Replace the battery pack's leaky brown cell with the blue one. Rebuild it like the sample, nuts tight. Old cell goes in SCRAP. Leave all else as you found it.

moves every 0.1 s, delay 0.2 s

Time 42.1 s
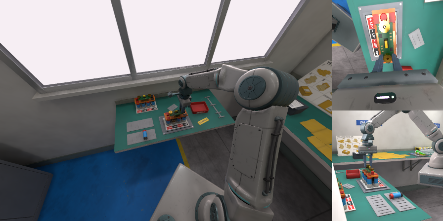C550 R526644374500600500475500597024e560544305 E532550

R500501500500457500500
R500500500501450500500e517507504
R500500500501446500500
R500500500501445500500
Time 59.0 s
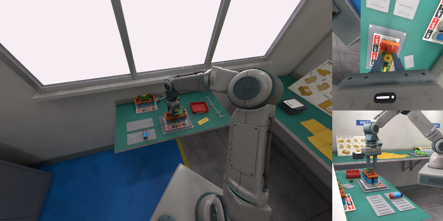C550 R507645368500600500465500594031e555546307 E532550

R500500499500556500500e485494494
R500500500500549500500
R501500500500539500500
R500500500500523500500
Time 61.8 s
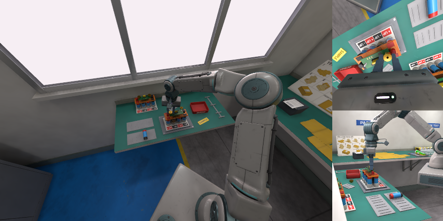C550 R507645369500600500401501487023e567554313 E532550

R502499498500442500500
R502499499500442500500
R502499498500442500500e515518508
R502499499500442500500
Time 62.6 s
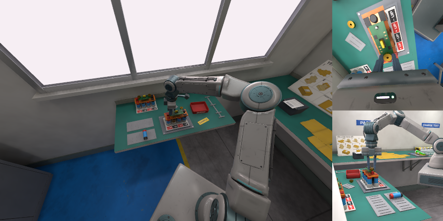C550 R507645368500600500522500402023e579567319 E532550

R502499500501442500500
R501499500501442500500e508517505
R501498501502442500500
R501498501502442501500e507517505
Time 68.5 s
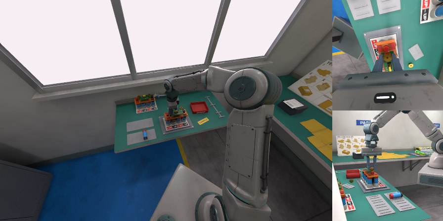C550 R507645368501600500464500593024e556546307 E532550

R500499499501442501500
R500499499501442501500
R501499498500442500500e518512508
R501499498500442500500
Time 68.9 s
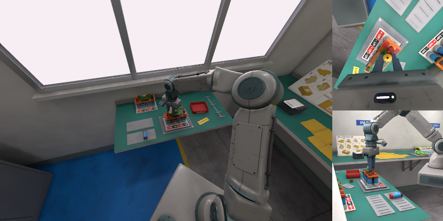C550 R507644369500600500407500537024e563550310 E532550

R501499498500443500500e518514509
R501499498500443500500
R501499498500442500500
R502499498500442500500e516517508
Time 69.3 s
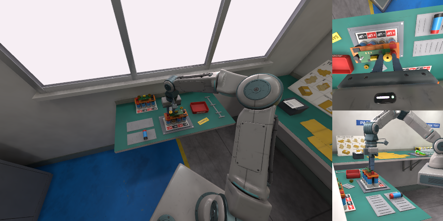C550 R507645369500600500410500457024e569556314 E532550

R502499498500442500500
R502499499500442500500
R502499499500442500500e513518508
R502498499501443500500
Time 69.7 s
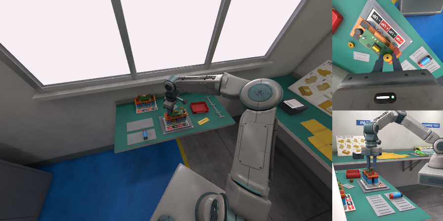C550 R506645368500600500471500404024e575562317 E532550

R502498499501443500500e512518507
R502498499501442500500
R502499500501442500500
R502499500501442500500e508517506
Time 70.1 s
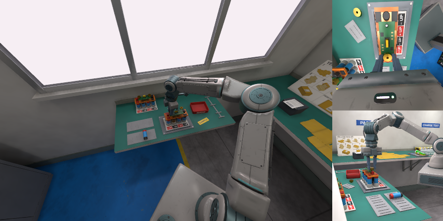C550 R507645368500600500551500414024e580570320 E532550

R501499500501442500500
R501498500501442500500e507517505
R501498501502443500500
R501498501501444501500e506516504
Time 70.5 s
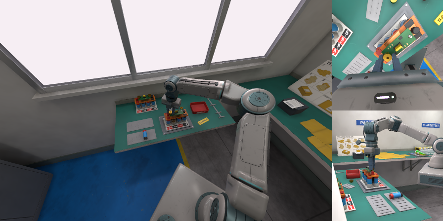C550 R507645368500600499598500479024e583577323 E532550

R501498501501451501500
R501498500501461500510
R501499500501477500506
R500500499500493500500
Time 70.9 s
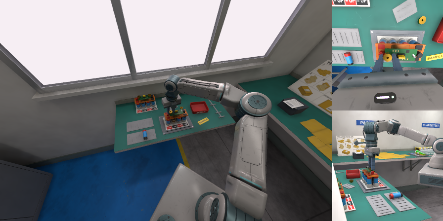C550 R507644368500600500588500547034e584581324 E532550

R499501500499513500500e500500500
R499500500499529500500
R500500500500544500500e498491497
R500500499500553500500
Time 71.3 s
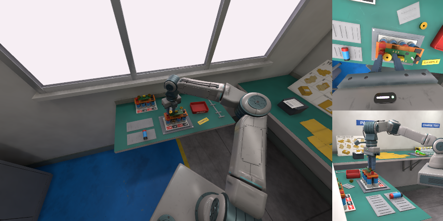C550 R507644369500600500593500536030e584581324 E532550

R500500499499557500500
R500500500499558500500e495484495
R500500500499558500500
R500500500499558500500e494485495
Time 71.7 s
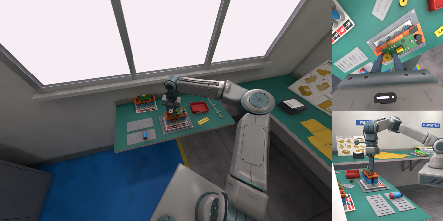C550 R507644368500600500591500459030e582575322 E532550

R500499500499557500500
R500499500500557499500e491483493
R500500500500558499500
R500500499499558500500
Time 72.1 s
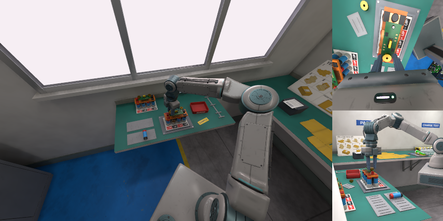C550 R507644368500600500532500405030e579568320 E532550

R501500500499558500500e490484493
R500500500499558500500
R500500500499558500500
R500499500500557500500e488484492
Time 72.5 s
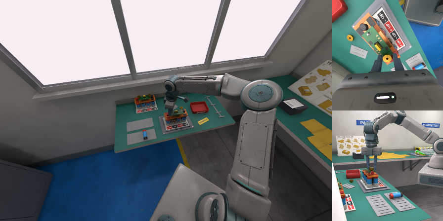C550 R507644368500600500452500412030e574561317 E532550

R500500499500557500500
R501501500499558500500
R500500500499558500500e485486492
R500499500499558500500
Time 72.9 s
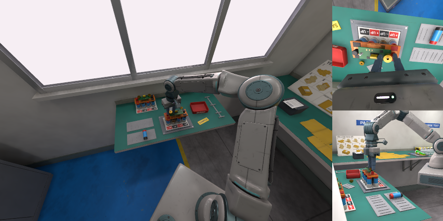C550 R507645368500600500403500476030e568554313 E532550

R500500500499558500500
R500500500500557500500e484489492
R500500500500557500500
R501500500500558500500
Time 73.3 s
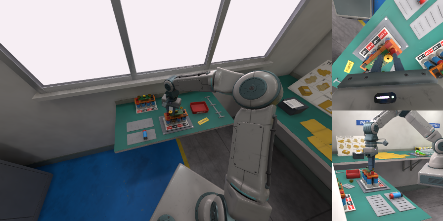C550 R507644368500600500417500555030e561549310 E532550

R500500500499558500500e484491493
R500500499499557500500
R501500500500557500500
R500500500500556499500e484493494
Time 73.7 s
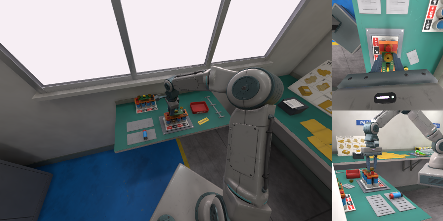C550 R507645368500600500484500599030e555545307 E532550

R500500500499549499500
R500500500500539500500
R500500500500523500500
R500500499500509500500
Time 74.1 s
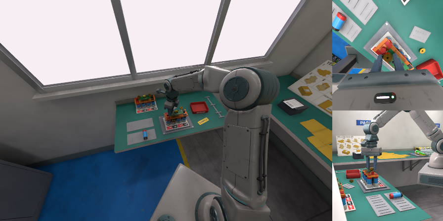C550 R507645368500600500552500586030e548543304 E532550

hold
R500500500500499500488
R500499500
hold
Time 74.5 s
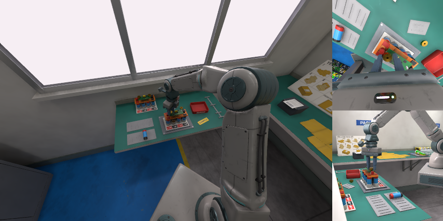C550 R507645368500600500558500581024e548543304 E532550

hold
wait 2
R500499500500486500500
R500499500500470500500
R500499500500456500500e515505505
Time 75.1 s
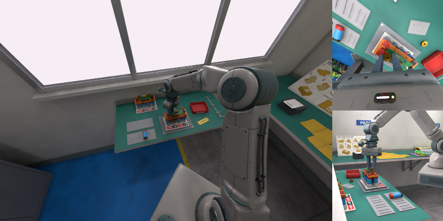C550 R507645368500600500552500585024e548543304 E532550

R500499499501448501500
R500499499500443501500
R500499499500442500500
R500499499501442500500e518509508
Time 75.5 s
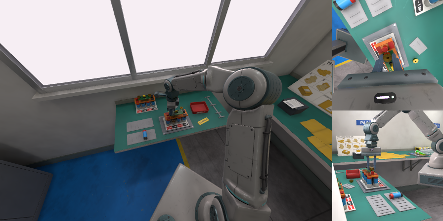C550 R507645368500600500484500599024e554545307 E532550

R500499499501442500500
R500499499500442501500
R500499498500443500500e518513508
R500499498500443500500
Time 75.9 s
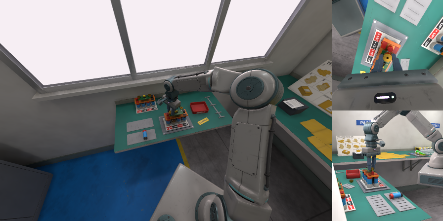C550 R507645369500600500417500555024e561549310 E532550

R501499498500442500500
R501499498500442500500
R501499498500442500500e518516509
R501499498500442500500
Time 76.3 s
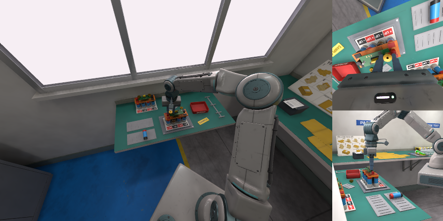C550 R507644369500600501403500476024e568554313 E532550

R502499498499442500500
R502498498500443500500e514517508
R502498498500443500500
R502498499500442500500
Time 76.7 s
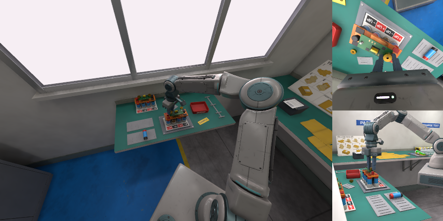C550 R507645368500600500452500412024e575561316 E532550

R501498499501442499500e511518508
R501498499501442500500
R501498499501442500500
R501498499501442500500e508516506
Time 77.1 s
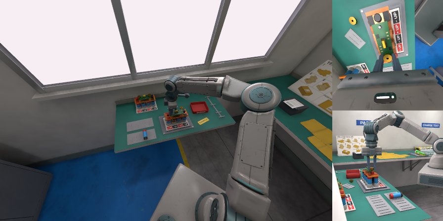C550 R507645368500600500532500405023e579569319 E532550

R501498499501442500500
R501498500501442500500e507517506
R501498500501443500500
R500498500501443501500e506516505
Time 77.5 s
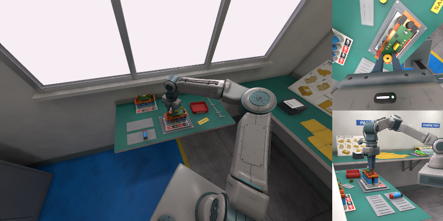C550 R507645368500600500592500460023e582575322 E532550

R500498500501444501500
R500498500501450501500e505514504
R501498499501460500510
R501498499501477500508
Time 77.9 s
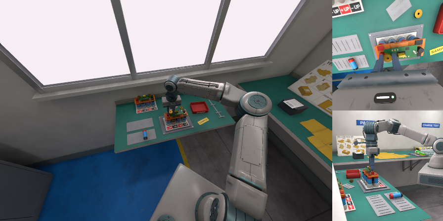C550 R507645368500600500593500536023e584582324 E532550

R500499499500494501500
R499501500499513501500
R500501500499529500500e498494498
R500500500500542500500
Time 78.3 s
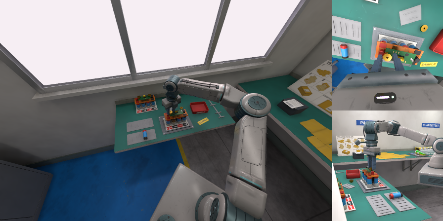C550 R507645368500600500588500547031e585582324 E532550

R500500500500550500500e497488496
R500500500499554500500
R500500500499555500500e494486496
R500499500499554500500
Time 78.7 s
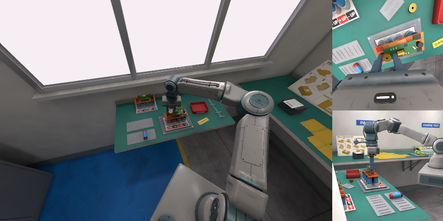C550 R507644368500600500598500482031e583577323 E532550

R500500499499554500500e494486495
R500500500499554500500
R500500500499554500500e492485495
R500499500499554500500
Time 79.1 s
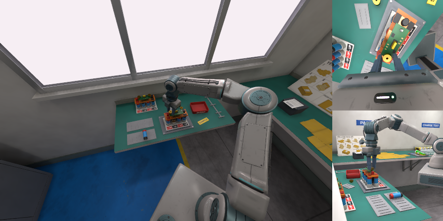C550 R507644368500600500558500418031e581571320 E532550

R500500499499555499500e491484494
R500500500499555499500
R500500500499554500500
R500500500500554500500e490485493
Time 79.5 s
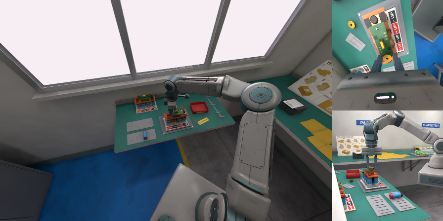C550 R507645368500600500483500401031e576564318 E532550

R500500499500554500500
R500500500499554500500
R500500500499554500500e487486493
R501500500499554500500
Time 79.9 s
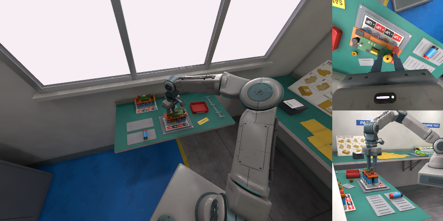C550 R507645368500600500419500441031e571558315 E532550

R501500500500554500500
R500499500500554500500e485487492
R499500499499554500500
R500501500499555500500
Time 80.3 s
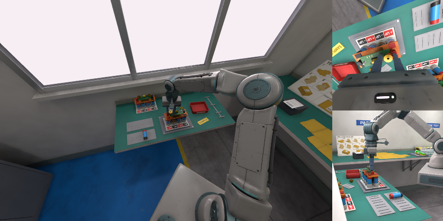C550 R507644368500600500401500515031e566552312 E532550

R500500500499553500500e485490493
R500499500500547500500
R501500500500538500500
R501500500500523500500
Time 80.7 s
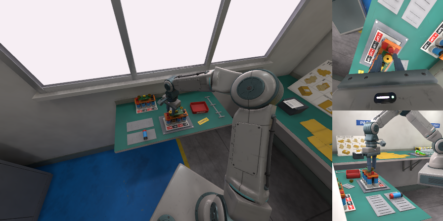C550 R507644368500600500437500578031e559548309 E532550

hold
R501500500
R500500500500499500488
hold
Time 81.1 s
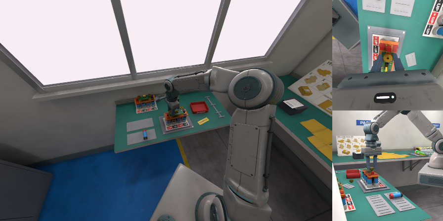C550 R507644368500600500454500589031e557546308 E532550

hold
hold
R500500499500500500495
hold
hold
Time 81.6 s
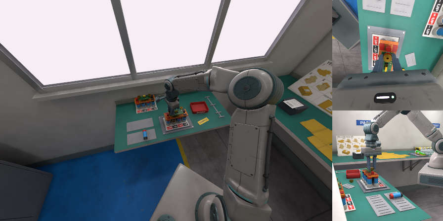C550 R507644369500600500454500589023e557546308 E532550

R500500499500486500500e507504504
R500500499500470500500
R500500499500457500500
R500500499500449500500
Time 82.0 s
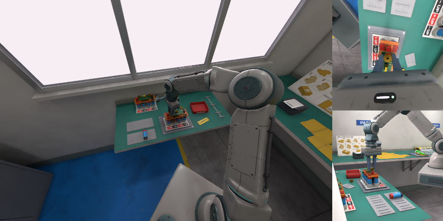C550 R507645368500600500443500582023e560548309 E532550

R500500499500446500500e517512508
R500500499501445500500
R501499499501445500500
R501499499500445500500e517515508
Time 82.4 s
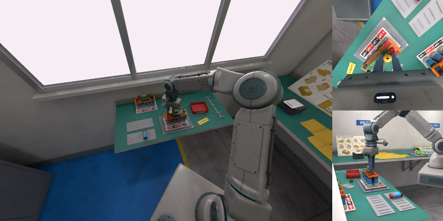C550 R507645368500600500403500526023e565552312 E532550

R501499499500445500500
R501499499500445500500
R500499499501445500500e514516508
R500499499501445500500
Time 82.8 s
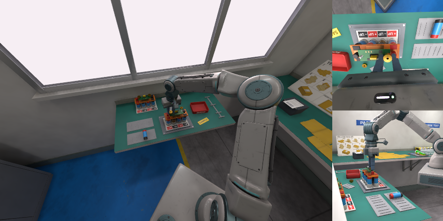C550 R507645368500600500413500450023e571558315 E532550

R501499499500445501500
R500500499500445500500e512517508
R501500500501445500500
R501499500501445500500
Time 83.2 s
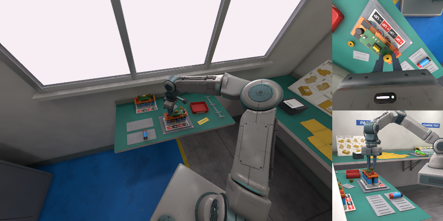C550 R507644368500600500474500404023e577564318 E532550

R500499499501446500500e509517506
R500499500501446500500
R501500500501446500500e508517506
R500499500501446500500
